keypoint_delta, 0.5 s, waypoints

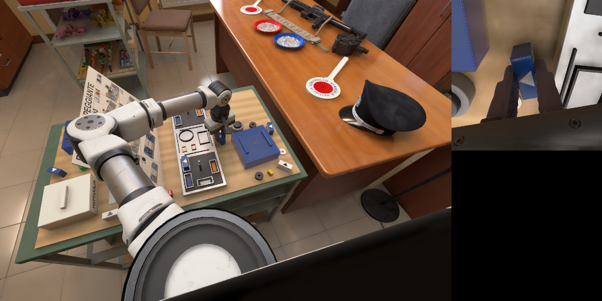R -22 633 499, 0 100 0, -82 0 -57, 19. Base. Camera 668, 0 83 56, 100 0 0

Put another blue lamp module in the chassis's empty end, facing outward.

R465384526477499497522500505 B500500500
